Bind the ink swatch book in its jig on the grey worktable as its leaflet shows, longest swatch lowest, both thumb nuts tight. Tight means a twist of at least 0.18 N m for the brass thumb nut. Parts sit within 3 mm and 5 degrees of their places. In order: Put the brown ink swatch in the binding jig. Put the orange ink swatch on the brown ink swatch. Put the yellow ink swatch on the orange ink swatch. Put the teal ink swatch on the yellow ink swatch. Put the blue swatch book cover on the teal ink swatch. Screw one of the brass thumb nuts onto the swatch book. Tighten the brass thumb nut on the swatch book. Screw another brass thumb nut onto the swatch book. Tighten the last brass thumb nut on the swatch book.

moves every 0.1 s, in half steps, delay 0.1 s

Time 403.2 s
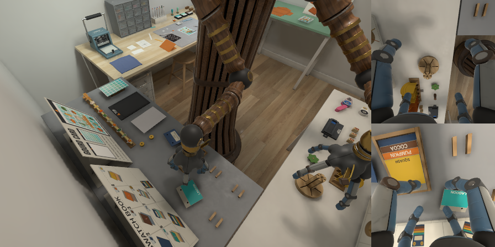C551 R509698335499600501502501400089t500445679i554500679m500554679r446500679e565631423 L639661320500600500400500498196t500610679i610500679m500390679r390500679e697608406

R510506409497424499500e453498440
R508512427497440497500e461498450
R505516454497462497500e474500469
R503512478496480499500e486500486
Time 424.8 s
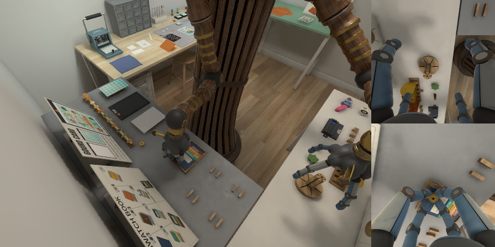C551 R495702362500600500589500545019t500481679i520500679m500520679r481499679e541650453 L639661321500600500400500498196t500610679i610500679m500390679r390500679e697608406

R499506503
R498506501
hold
Ri488500494m500488494r513500494
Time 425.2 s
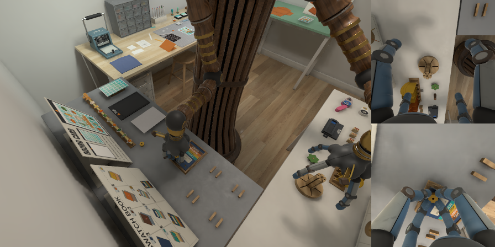C551 R495704362500600501589500545019t500481679i520501679m499520679r481499679e542650454 L639661321500600500400500498196t500610679i610500679m500390679r390500679e697608406

hold
hold
R499502503498546501500t500511494i484500491m500484491r517500490
R499502503500594500500i483500491m500483491r518500490
R499502503500608500500t500512494
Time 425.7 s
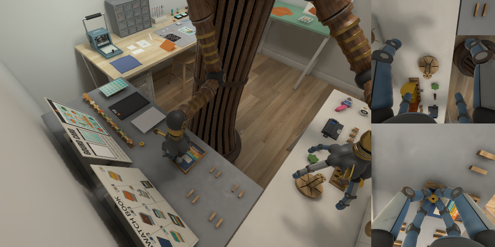C551 R495704362500600500598500522019t500481678i520500678m500519678r481500679e545649452 L639661321500600500400500498196t500610679i610500679m500390679r390500679e697608406

R498502501500608500500m499483491r518499490
R498502501500610500500e583440436
R499502503500610500500
R499502503501610502500
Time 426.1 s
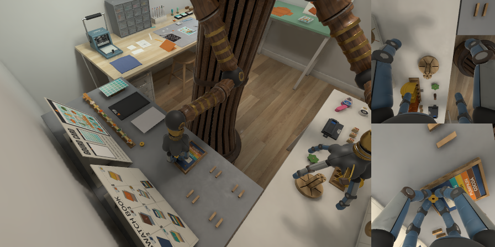C551 R495704362501600500575499434019t500481679i520499678m501519678r482500679e567634436 L639661321500600500400500498196t500610679i610500679m500390679r390500679e697608406

R498502501501610502500i483502491e561426427
R498502501500608500500
R498502501500608500500
R498502501503610501500
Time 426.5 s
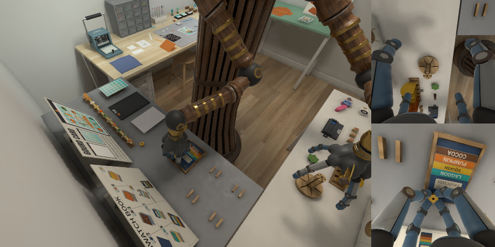C551 R495704362501600499502499400018t500481679i520499678m501519678r482500679e579618421 L639661321500600500400500498196t500610679i610500679m500390679r390500679e697608406

R499502503503610501500e528418424
R498502501500610500500
R498502501500610500500
R498502501501608502500
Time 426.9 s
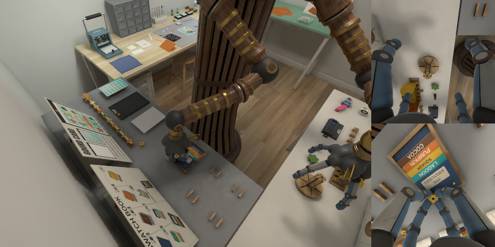C551 R495704362501600500434500425018t500481679i520499678m501519678r482500679e583605408 L639661321500600500400500498196t500610679i610500679m500390679r390500679e697608406

R498502501501608502500t500512493i483503491m497483491r518498490e497420431
R498502501500610500500
R498502501500610500500
R498502501502610499500
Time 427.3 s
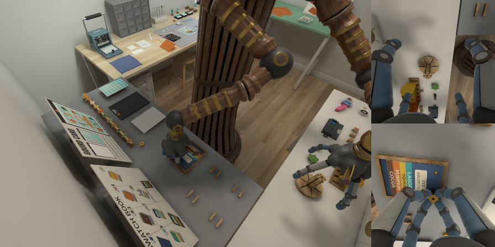C551 R495704362501600499400501499018t500481678i519500678m500519678r481500679e582587393 L639661321500600500400500498196t500610679i610500679m500390679r390500679e697608406

R496502501502610499500
R496502501500608500500e463428439
R497502503501608502500
R497502503503610501500
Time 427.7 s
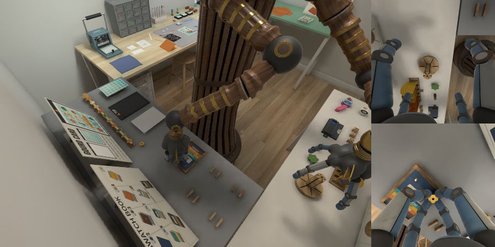C551 R495704362501600499432501573018t500481678i519500678m499519678r481499679e575572380 L639661321500600500400500498196t500610679i610500679m500390679r390500679e697608406

R497502503502610499500
R497502503500610500500i484501491m500483490
R497502503500608500500e431442450
R497502503500602500500e439454460
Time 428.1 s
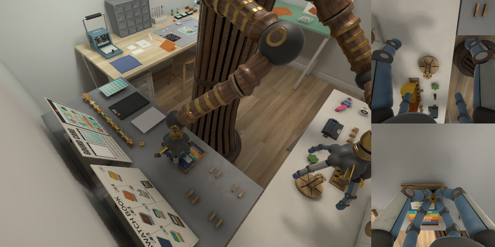C551 R495704362500600499519500598018t500481678i519500678m500519678r481500679e561554366 L639661321500600500400500498196t500610679i610500679m500390679r390500679e697608406

R497502503502596499500t500510495i485501493m499485492r517499491e467478480
R497502503502566499500t500505498i493501497m500493497r508499496e487494492
R497502503500528500500t500499500i501500500m500500501r500499500
Rt500499500m500501500r499500500
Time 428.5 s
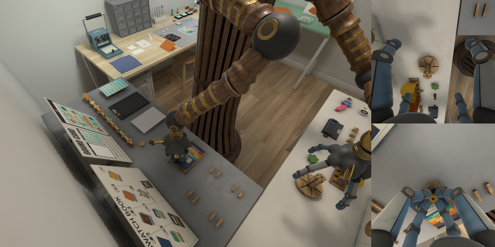C551 R495704362500600500563500577020t500480679i520500679m500520679r481500679e556551364 L639661321500600500400500498196t500610679i610500679m500390679r390500679e697608406

Rt500498500i501500500m500501500r498500500
Rt500498500i502500500m500502499r498500500
Rt500496499i504500499m500504499r497500499
R499500503t500496500i505500500m500505499r494500499
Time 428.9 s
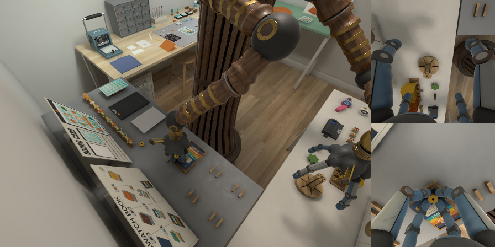C551 R495705362500600500563500577024t500478679i522500679m500522679r478500679e556551364 L639661321500600500400500498196t500610679i610500679m500390679r390500679e697608406

Rm500504500
Rt500498501r497500501
R499498503500498500500r499500501
R499500503500466500500t500499500
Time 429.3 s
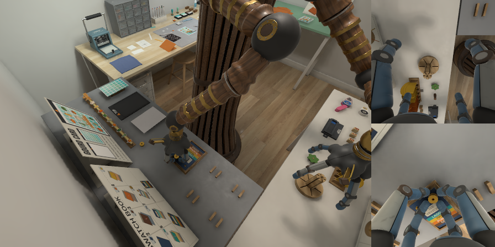C551 R495705362500600500563500578032t500474679i526500679m500526678r473500679e557551364 L639661321500600500400500498196t500610679i610500679m500390679r390500679e697608406

R499500503500422500500
R499500503500398500500
R499498503500394500500
R498500501500394500500
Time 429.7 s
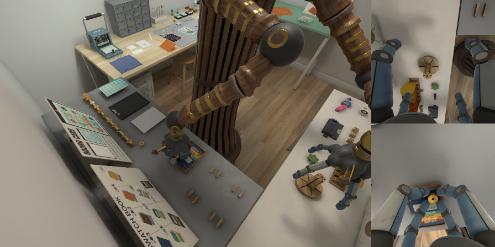C551 R495705362500600501498499600033t500474679i526500679m500526678r473500679e569562373 L640661321500600500400500498196t500610679i610500679m500390679r390500679e697608406

R496500501497392499500
R497500503497392499500
R497500503499392498500e532568554
R499500503500394500500
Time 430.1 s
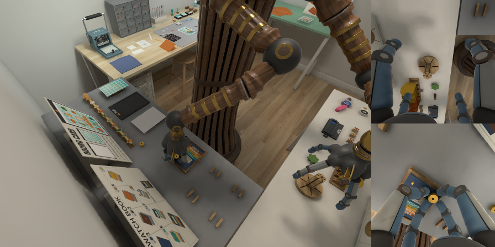C551 R495704362500600501424500565033t500474679i526500679m500526678r473500679e579578386 L639661321500600500400500498196t500610679i610500679m500390679r390500679e697608406

R498502501497394499500
R498502501499392498500
R497500503500392500500e508572559
R497500503497394499500
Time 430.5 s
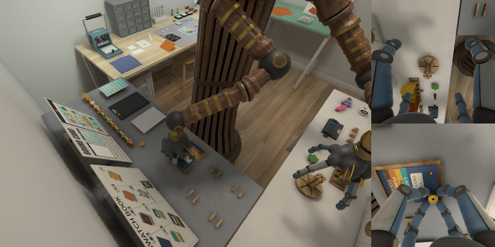C551 R495705362500600501401500487033t500474679i526500679m500526678r473500679e583594400 L639661321500600500400500498196t500610679i610500679m500390679r390500679e697608406

R496500501499394498500
R498500501499392498500
R499500503499392498500
R497500503499394498500
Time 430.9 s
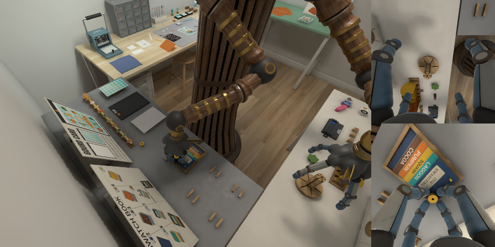C551 R495705362500600500435500424033t500474679i526500679m500526678r473500679e582607411 L639661321500600500400500498196t500610679i610500679m500390679r390500679e697608406

R496500501499394498500e466572565
R498500501497392499500
R499500503499392498500
R497500503499394498500e443568561
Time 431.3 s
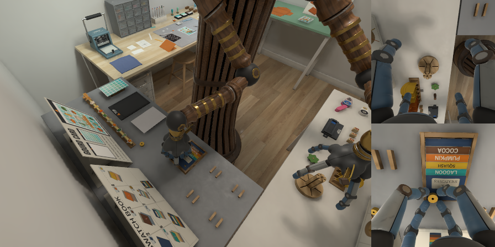C551 R495704362500600500513500401033t500474679i526500679m500526678r473500679e575624428 L639661321500600500400500498196t500610679i610500679m500390679r390500679e697608406

R498500501499394498500
R499502503499392498500
R497502503499392498500
R496500501499394498500
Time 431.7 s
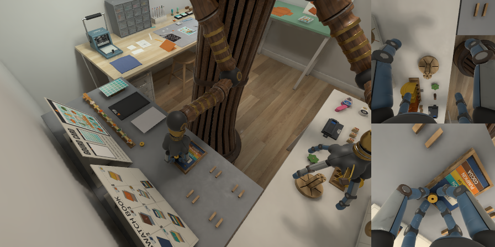C551 R495705362499600500583501444033t500474679i526500679m500526678r473500679e561639443 L639661321500600500400500498196t500610679i610500679m500390679r390500679e697608406

R496500501499394498500t500501500i499500500r502500499e415546541
R497500503499392498500t500505500i495500500m500494500r506500499
R499498503499394498500m500491500
R499498503501426497500t500505500i495500500m500496500r505500500
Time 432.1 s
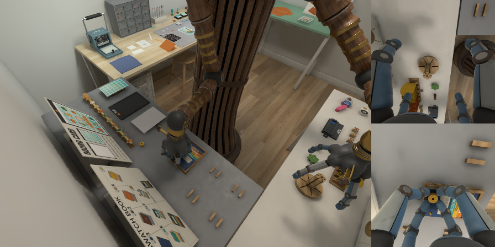C551 R495704362499600500597501524028t500476679i524500679m500524679r476500679e542650454 L639661321500600500400500498196t500610679i610500679m500390679r390500679e697608406

R498500501501472497500t500505500i495500500m500495500r504500500
R496500501499496498500t500500499i499500500m500501500r502500501
R499500503t500504498i494500497m500492497r505500497
Rt500508495i487500492m500485492r512500493
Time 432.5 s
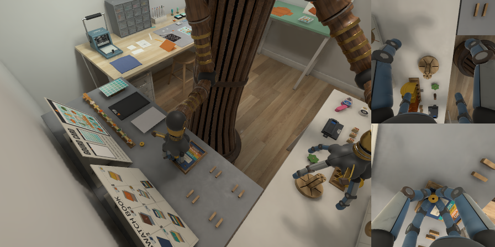C551 R495704362500600500589500545024t500478679i522500680m500522680r479500680e535652457 L639661321500600500400500498196t500610679i610500679m500390679r390500679e697608406

Rt500512494i483500490m500481490r516500490
Rt500508496i488500493m500487493r511501494
R497500503499514498500
R499500503499556498500i489500494m501488493
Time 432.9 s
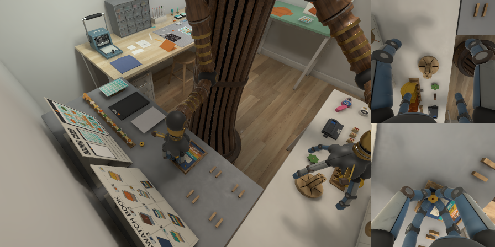C551 R495705362500600500591500541020t500480678i520500678m499520679r480500678e536652456 L639661321500600500400500498196t500610679i610500679m500390679r390500679e697608406

R499498503500594500500
R498500501501606502500t500508496i488500494m502486493r512501494
R498500501501608502500t500510495i486500493m502484492r514501493
R498498501500610500500t500511494i484500491m501483490r515501491
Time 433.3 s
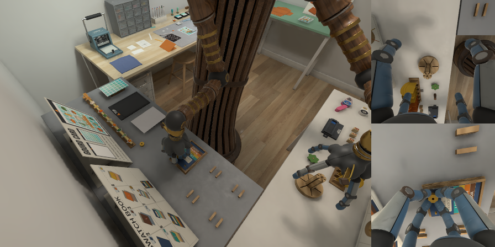C551 R495705362501600500594500467020t500480678i520500678m500520679r480500678e553645448 L640661321500600500400500498196t500610679i610500679m500390679r390500679e697608406

R499500503500610500500m501482490r516501491
R499500503501608502500i483500491
R499498503501608502500e572430429
R499498503501610502500
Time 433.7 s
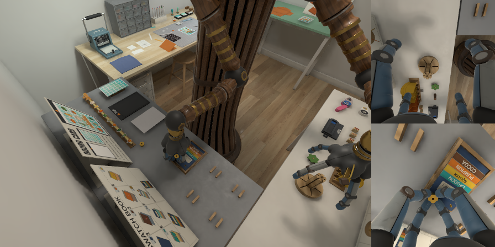C551 R495705362501600500548499412020t500480678i520500678m499519678r481500678e566635438 L639661321500600500400500498196t500610679i610500679m500390679r390500679e697608406

R498498501501610502500
R498498501501608502500
R499498503501608502500
R499498503500608500500
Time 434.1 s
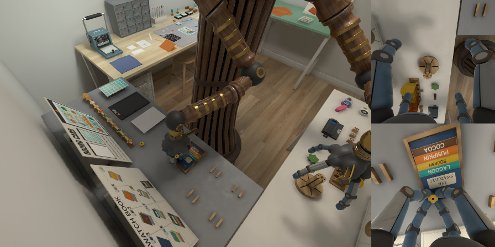C551 R495705362500600500457500410020t500480678i520501678m499519678r481500678e580615418 L639661321500600500400500498196t500610679i610500679m500390679r390500679e697608406

R499498503500608500500e521416422
R499500503503608501500
R499500503503610501500
R498498501500610500500
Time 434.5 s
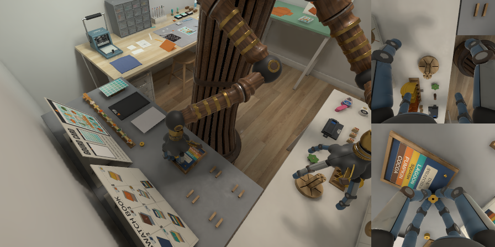C551 R495705362500600500404500472020t500480678i520501678m499519678r481500678e583597402 L639661321500600500400500498196t500610679i610500679m500390679r390500679e697608406

R498498501500608500500
R499500503500606500500
R499500503501608502500
R499498503503608501500e470422434
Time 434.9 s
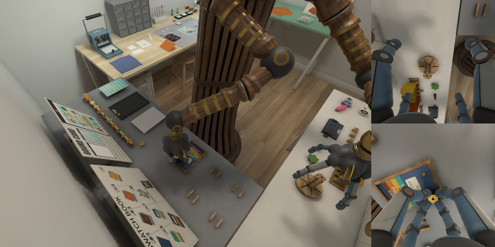C551 R495705362500600500415500553020t500480678i520501678m499519678r481500678e580581388 L639661321500600500400500498196t500610679i610500679m500390679r390500679e697608406

R499498503502608499500
R498500501500608500500
R498500501500606500500
R499498503500606500500i484499491m502483490
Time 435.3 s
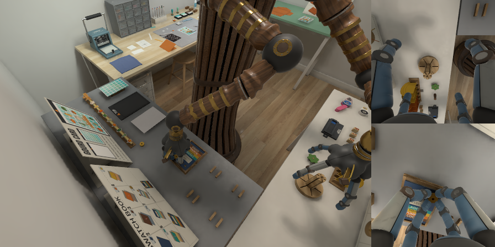C551 R495705362500600500473500596020t500480678i520501678m499519678r481500678e574569378 L639661321500600500400500498196t500610679i610500679m500390679r390500679e697608406

R499500503500608500500e438436446
R498500501502608499500
R498498501502594499500t500507497i490499495m502489495r510501495
R496498501500552500500t500502499i497500499m500497499r502500499
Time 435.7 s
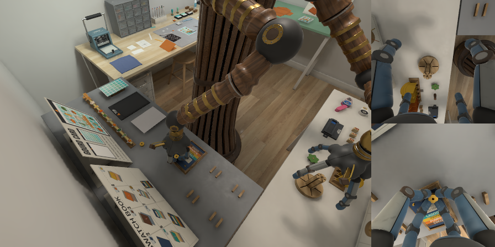C551 R495705362500600500552500585020t500480678i520500678m499519678r481500678e561555366 L639661321500600500400500498196t500610679i610500679m500390679r390500679e697608406

R497498503500514500500t500499500i501500500m500501500r499500500
R499500503t500498500i501500500r499499500
Rt500498499i502500499m500501499r499500499
Rt500498499i502500499m500502499r498500499
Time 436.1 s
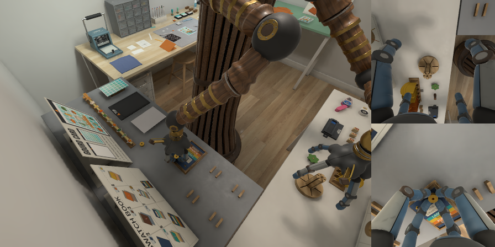C551 R495705362500600500564500577024t500478678i522501678m499521679r478500678e557551364 L640661321500600500400500498196t500610679i610500679m500390679r390500679e697608406

Rt500497500i503500500m500503500r497500500
Rt500498500
R499498503500486500500m500503500
R499498503500444500500t500499500m501502500r498500500
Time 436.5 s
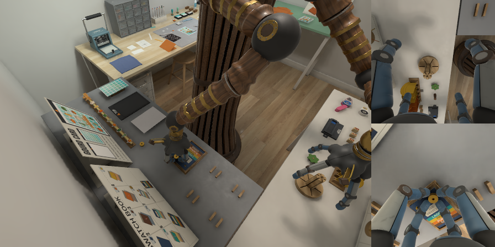C551 R495705362500600500560500580029t500475678i525501678m499524678r476500678e558552364 L639661321500600500400500498196t500610679i610500679m500390679r390500679e697608406

R499500503500408500500t500499501i501499501r498500501
R499500503500394500500
R499500503499392498500t500499501m500501501
R497500503497392499500i501500500
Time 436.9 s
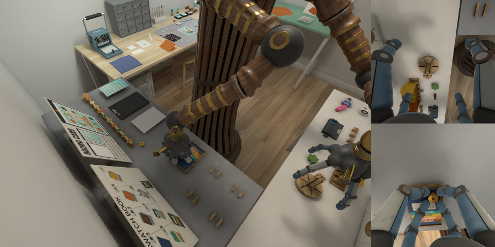C551 R495705362500600501497499600032t500474679i526500679m500525678r474500679e568561372 L640661321500600500400500498196t500610679i610500679m500390679r390500679e697608406

R496502501498392501500
R496502501500394500500e533566552
R499500503499394498500
R499500503497392499500
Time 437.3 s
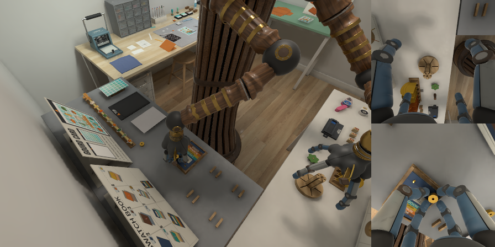C551 R495705362500600501418500557033t500474679i526500679m500526679r474500679e579580387 L639661321500600500400500498196t500610679i610500679m500390679r390500679e697608406

R496500501497392499500
R499500503499394498500
R499500503500394500500e505570560
R496500501500392500500
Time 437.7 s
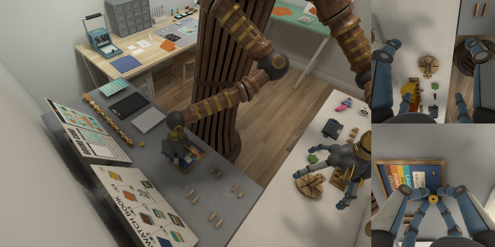C551 R495705362500600501401500487033t500474679i526500679m500526679r474500679e583593398 L639661321500600500400500498196t500610679i610500679m500390679r390500679e697608406

R496500501499392498500
R499502503499394498500
R499500503499394498500
R496500501499392498500
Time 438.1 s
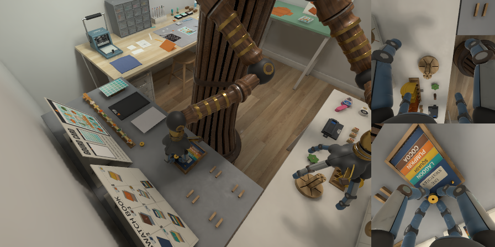C551 R495705362500600501443500418033t500474679i526500679m500526679r474500679e582609414 L639661321500600500400500498196t500610679i610500679m500390679r390500679e697608406

R497500503499392498500e463572562
R499502503499392498500
R498500501499394498500
R496500501499394498500
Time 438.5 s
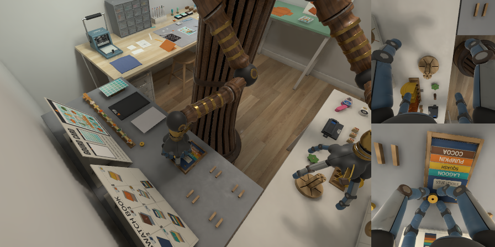C551 R495705362499600501533501406033t500474679i526500679m500526679r474500679e571630433 L639661321500600500400500498196t500610679i610500679m500390679r390500679e697608406

R497500503499392498500
R499500503499392498500
R498500501499394496500e420554550
R497500503499394496500
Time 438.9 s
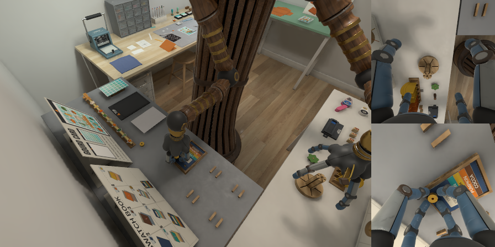C551 R495705362499600500588501452033t500474679i526500679m500526679r474500679e559641445 L639661321500600500400500498196t500610679i610500679m500390679r390500679e697608406

R497500503499392498500t500504500i496500500m500495500r504500500
R497500503499392498500t500505500i495500500m500494500r505500500
R496500501499408498500t500505500i494500500r505500500
R498500501499450498500t500505500i494500500m500494500r506500500
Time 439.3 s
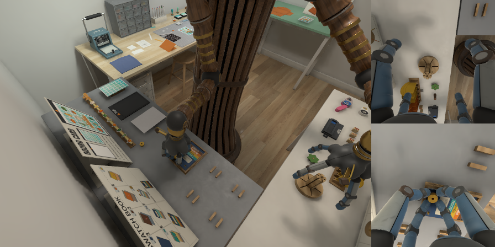C551 R495705362499600500592501539024t500478679i522500679m500522679r478500679e536652457 L639661321500600500400500498196t500610679i610500679m500390679r390500679e697608406

R499500503501486497500i497500499m500497499r503500499
Rt500504497i494500496m500493496r506500496
Rt500508495i488500493m500488493r511501493
Rt500508495i487500493m501487493r512501494
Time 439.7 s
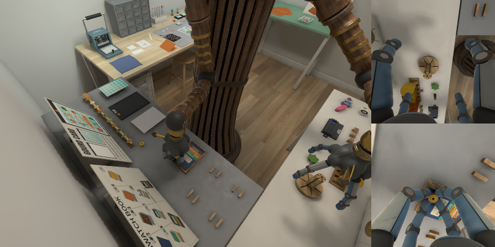C551 R495705362500600501589500545020t500480679i521500679m500520679r480500678e534652457 L639661321500600500400500498196t500610679i610500679m500390679r390500679e697608406

R497500503498514501500i489500494r510500495
R497500503498556501500
R499498503500594500500t500508496i488500494m500487493r511500494
R498498501500606500500t500509495i486501493m499485492r513499493
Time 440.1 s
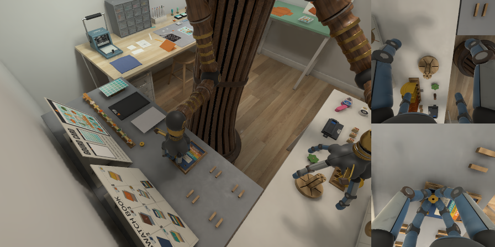C551 R495705362500600500598500517019t500480678i520499678m500519679r481500678e539651455 L639661321500600500400500498196t500610679i610500679m500390679r390500679e697608406

R498498501500608500500t500511494i484501491m499483490r515499491
R498498501500608500500r515499492
R499498503501608502500e586440437
R499498503501608502500i484502491m499484491r514499492
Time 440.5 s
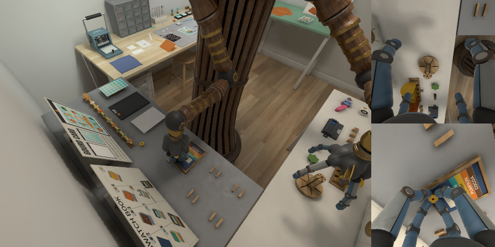C551 R495705362501600500572499430019t500481678i520499678m500519678r481500678e562638441 L639661321500600500400500498196t500610679i610500679m500390679r390500679e697608406

R501498502501608502500
R499500503501608502500
R499500503501608502500
R498498501500608500500
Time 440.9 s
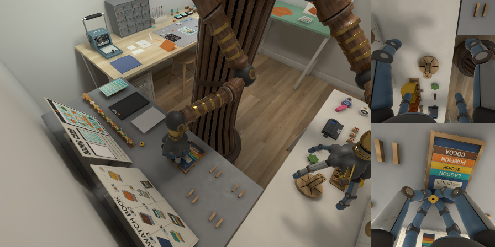C551 R495705362501600500496500400019t500481678i520499678m500519678r481500678e576623426 L639661321500600500400500498196t500610679i610500679m500390679r390500679e697608406

R499498503500608500500e538420423
R499498503503606501500
R501498502503606501500
R499498503501608502500
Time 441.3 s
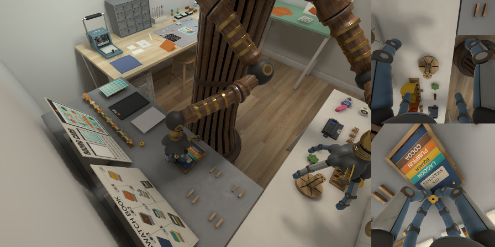C551 R495705362501600500431501428019t500481678i520499678m500519678r481500678e581610413 L639661321500600500400500498196t500610679i610500679m500390679r390500679e697608406

R499498503501608502500
R499498503500608500500e498420429
R498498501500608500500
R498498501500608500500m499484491r514498493
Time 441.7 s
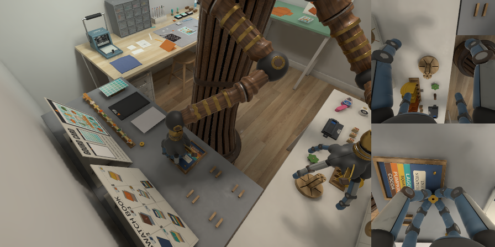C551 R495705362501600500401501514019t500481678i520499678m500519678r481500678e582589394 L639661321500600500400500498196t500610679i610500679m500390679r390500679e697608406

R499498503501606502500
R499498503503606501500
R499498503502608499500e464426436
R498498501500608500500
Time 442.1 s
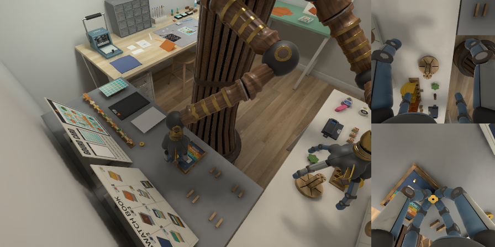C551 R495705362501600500444500583019t500481678i519500678m500519678r481499678e576573381 L639661321500600500400500498196t500610679i610500679m500390679r390500679e697608406

R498498501500608500500
R499498503500608500500
R499498503500606500500e441432447
R499498503502606499500
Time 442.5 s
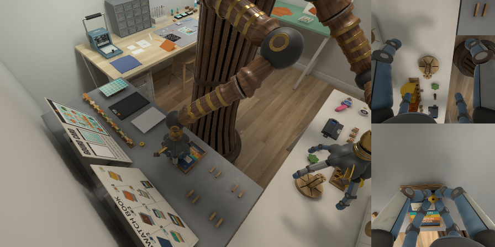C551 R495705362500600499514500599019t500481678i519500678m500519678r481499678e568562372 L639661321500600500400500498196t500610679i610500679m500390679r390500679e697608406

R498500501502594499500t500507496i490501495m500489494r510499495
R498498501500552500500t500502499i498500499m500497499r502500499
R499498503500514500500t500499500i501500500m500501500r499500500
Rt500498500i501500500m500501500r498500500
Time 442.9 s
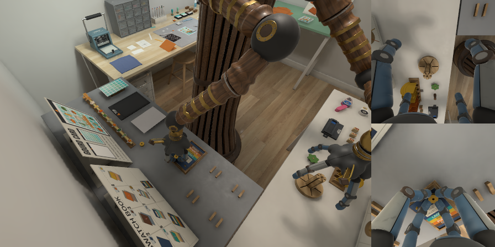C551 R495705362500600500564500577020t500480678i520500678m500520679r480500678e556551364 L639661321500600500400500498196t500610679i610500679m500390679r390500679e697608406

Rt500498500i502500500m500502500r498499500
Rt500498500m500502500r498500500
R498500501500500500500t500497500i504500500m500503500r497500500
Ri503500500m500504500r497500500
hold
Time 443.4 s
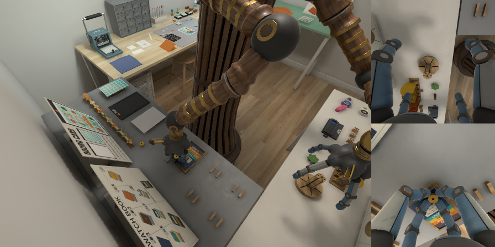C551 R495705362500600500563500577027t500476678i524500678m500523679r477500678e556551364 L639661321500600500400500498196t500610679i610500679m500390679r390500679e697608406

hold
R499500503500486500500r499500500
R499500503500444500500
R499500503500408500500
